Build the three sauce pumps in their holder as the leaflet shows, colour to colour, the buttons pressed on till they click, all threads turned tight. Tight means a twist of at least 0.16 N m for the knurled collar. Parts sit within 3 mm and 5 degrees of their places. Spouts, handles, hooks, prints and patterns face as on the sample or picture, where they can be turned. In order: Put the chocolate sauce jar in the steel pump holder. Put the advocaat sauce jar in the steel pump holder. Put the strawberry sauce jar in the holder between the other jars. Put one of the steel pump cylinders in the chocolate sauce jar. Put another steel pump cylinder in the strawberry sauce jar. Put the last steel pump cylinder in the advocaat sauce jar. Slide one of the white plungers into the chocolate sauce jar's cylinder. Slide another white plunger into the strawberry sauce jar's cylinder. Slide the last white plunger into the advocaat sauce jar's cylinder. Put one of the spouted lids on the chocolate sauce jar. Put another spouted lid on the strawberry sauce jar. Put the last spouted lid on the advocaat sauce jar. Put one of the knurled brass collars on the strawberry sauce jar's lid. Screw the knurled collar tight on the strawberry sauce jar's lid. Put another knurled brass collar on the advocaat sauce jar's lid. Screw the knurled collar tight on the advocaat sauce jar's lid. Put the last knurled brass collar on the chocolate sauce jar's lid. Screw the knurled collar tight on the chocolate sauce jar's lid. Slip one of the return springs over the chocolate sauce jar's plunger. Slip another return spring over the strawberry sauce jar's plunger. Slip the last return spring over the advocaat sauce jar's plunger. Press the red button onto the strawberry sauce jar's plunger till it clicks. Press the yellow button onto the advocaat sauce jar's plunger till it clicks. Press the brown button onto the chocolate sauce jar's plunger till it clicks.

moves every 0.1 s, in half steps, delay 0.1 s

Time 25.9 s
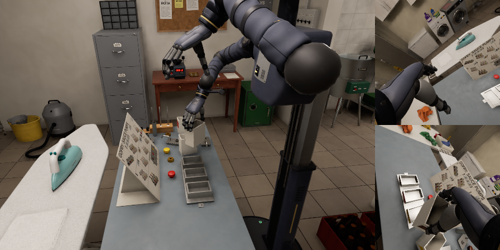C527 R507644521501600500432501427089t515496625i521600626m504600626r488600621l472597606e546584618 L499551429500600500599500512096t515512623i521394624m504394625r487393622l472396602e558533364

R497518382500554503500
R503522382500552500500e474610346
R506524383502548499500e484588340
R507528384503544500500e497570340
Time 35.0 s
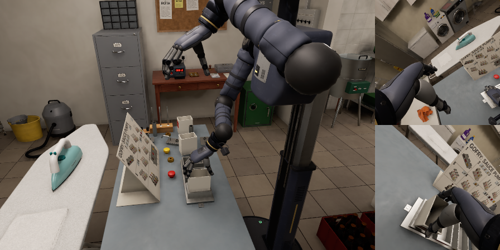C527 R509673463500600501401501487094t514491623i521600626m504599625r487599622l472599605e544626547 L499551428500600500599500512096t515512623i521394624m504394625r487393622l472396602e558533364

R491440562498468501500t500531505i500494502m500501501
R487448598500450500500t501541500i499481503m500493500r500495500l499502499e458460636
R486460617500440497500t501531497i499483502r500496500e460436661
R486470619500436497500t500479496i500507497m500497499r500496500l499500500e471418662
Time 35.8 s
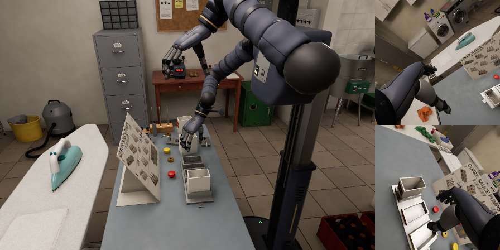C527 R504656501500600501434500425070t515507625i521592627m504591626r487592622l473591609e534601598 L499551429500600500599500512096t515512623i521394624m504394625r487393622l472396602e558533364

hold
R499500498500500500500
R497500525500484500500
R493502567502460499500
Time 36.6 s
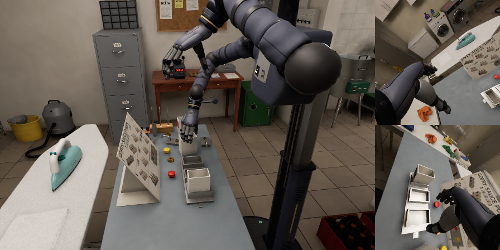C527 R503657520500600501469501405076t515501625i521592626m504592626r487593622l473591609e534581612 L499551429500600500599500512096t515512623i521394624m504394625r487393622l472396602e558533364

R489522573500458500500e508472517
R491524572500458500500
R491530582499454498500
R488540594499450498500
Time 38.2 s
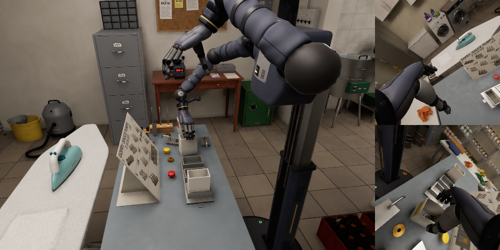C527 R498674554500600501532501405076t515501625i521592626m504592626r487593622l473591609e536579615 L499551429500600500599500512096t515512623i521394624m504394625r487393622l472396602e558533364

R500526500e492510491
R500516500
R500510500
hold
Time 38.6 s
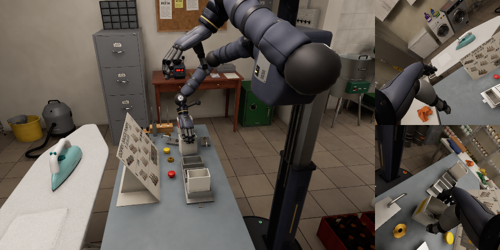C527 R498680554500600500531500405076t515501625i521592626m504592626r487593622l473591609e535582613 L499551429500600500599500512096t515512623i521394624m504394625r487393622l472396602e558533364

R500502500
hold
hold
Rt500503500i500497500m500496500r500496500l499496501
Rt500511500i500489500m500488500r500489500l499488501
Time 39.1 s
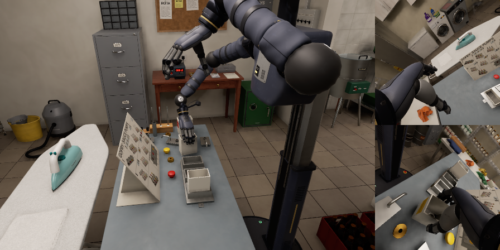C527 R498681554500600500531500405076t515501625i521592626m504592626r487593622l473591609e535583612 L499551429500600500599500512096t515512623i521394624m504394625r487393622l472396602e558533364

Ri500489500m500488500r500488500
Rt500510500i500489500m500489500r500489500
Rt500502500i500495500r500495500l500505499
Rt500504500i500498500m500498500r500495500l500502500
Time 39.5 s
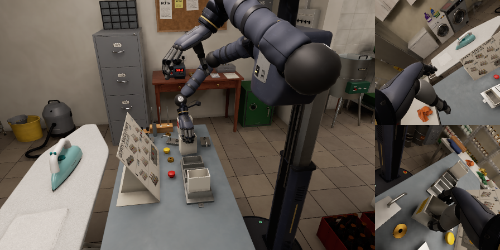C527 R498681554500600500531500405056t515510625i521581626m504580626r487580622l472579610e535583612 L499551429500600500599500512096t515512623i521394624m504394625r487393622l472396602e558533364

Rt500519498i500492499m500496499r500497500
Rt502533494i500486498m500493498r500496499l500499500
R500498500t502537491i500483497m500491497r501495499
R500494500t502538490i500480496m500488497
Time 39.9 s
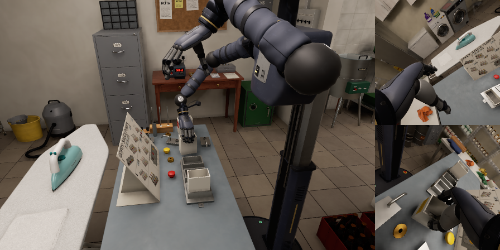C527 R498681554500600500532500405053t516512625i521580626m504579626r487578622l472581610e535583612 L499551429500600500599500512096t515512623i521394624m504394625r487393622l472396602e558533364

R500488500t501537490i499479496m501487497
R501472494500502500500
R504454486500504500500t500534491i499480496
R506434469500506500500t500531493i500482497m500489498r500495499
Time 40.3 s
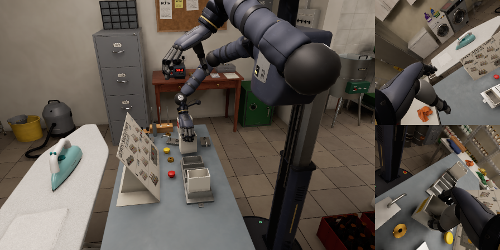C527 R498678554500600500531500405052t517513625i521580626m504579625r488578622l472581610e535581614 L499551429500600500599500512096t515512623i521394624m504394625r487393622l472396602e558533364

R508420452500508500500t499528494i500484497m500490498
R511416434500510500500t499525495i500485498m500491498r500496499e493466508
R514422422500512500500t498523496i500487498e484472500
R516446408500514500500t498522496i500488498m500492498r500497500e473490486
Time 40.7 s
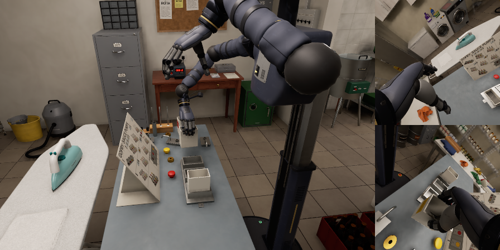C527 R500662544500600501525501403053t516512624i521579625m504579626r487578622l472581610e536574617 L499551429500600500599500512096t515512623i521394624m504394625r487393622l472396602e558533364

R519476400499514498500
R519518405499512498500t500525496i500487498
R514548422500510500500t501530494i500485498m501490498r501496499
R509554454500506500500t501534493i500483497r501495499
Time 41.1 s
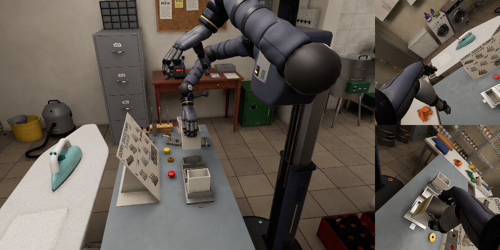C527 R503657524500600501516501401053t515511624i521579625m504579625r487578622l472581610e529576611 L499551428500600500599500512096t515512623i521394624m504394625r487393622l472396602e558533364

R503542485t501535492i500482497m501489497
R502522499
R501506502498502501500t501533493i499483497
hold
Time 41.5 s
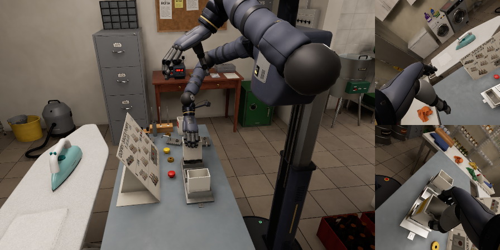C527 R504666518500600501513501401052t515512624i522579625m504579625r488578622l472581610e526582606 L499551428500600500599500512096t515512623i521394624m504394625r487393622l472396602e558533364

Rt501532494i499484498m500490498
Rt501530494i500485498m500491498r500496499
R502502506493498503500t501529495
R506504511483496508500t501528495i500486498
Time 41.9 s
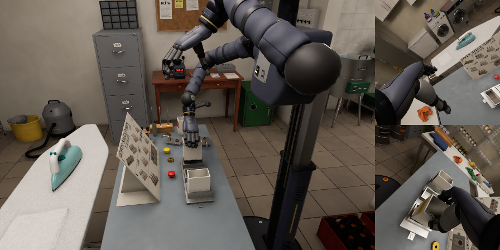C527 R504666518500600500513501401053t515512624i521579626m504579625r488578622l472581610e526582606 L499551429500600500599500512096t515512623i521394624m504394625r487393622l472396602e558533364

R507506512483494508500t501527495i499486498
R506508511485496507500r500497500
R502510509489498506500
R502510506495500504500t501528495i500485498
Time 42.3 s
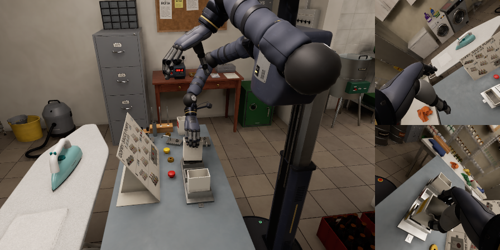C527 R505667519495599489516490402053t515512624i521579625m504579625r487578621l472581610e531583610 L499551429500600500599500512096t515512623i521394624m504394625r487393622l472396602e558533364

R503508503t501529495r500496499
R501508502
R503506503502500499500
R504504502503500497500
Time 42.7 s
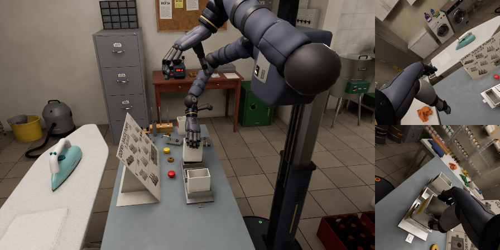C527 R505669520493599487516488402053t516512624i521579626m504579625r487578621l472581610e533584610 L499551428500600500599500512096t515512623i521394624m504394625r487393622l472396602e558533364

R503504497509500495500e480494488
R498508491513500494500t501530494i499484497m500490498
R494512489513500494500
R494514489513500494500
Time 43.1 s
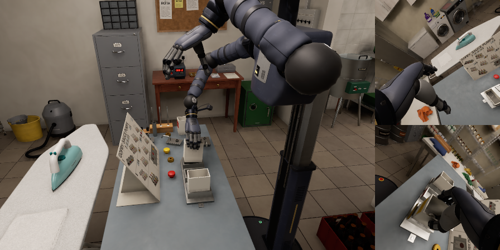C527 R506670519496600492516493402053t515512624i521579626m504579625r487578621l472581610e530584608 L499551429500600500599500512096t515512623i521394624m504394625r487393622l472396602e558533364

R494514492512500496500
R495514494
R496518495
R497520497
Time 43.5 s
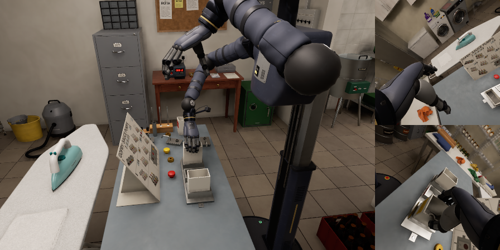C527 R505674518499600500516500401052t515512624i521579625m504579625r487579621l472581610e526585604 L499551428500600500599500512096t515512623i521394624m504394625r487393622l472396602e558533364

R497514500
R500510500
R500508500
hold
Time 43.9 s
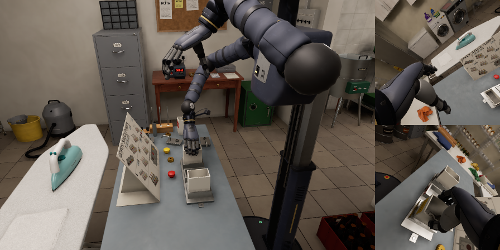C527 R504677517499600500516500401052t515512624i521579625m504579625r487578621l472581610e526587602 L499551429500600500599500512096t515512623i521394624m504394625r487393622l472396602e558533364

R500500500
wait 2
R500500500t501515498i500492499m500495499r500498500
Rt499500500i500499500m500499500r500500501
Rt500499500i500501500m500501500r500502500l500502500
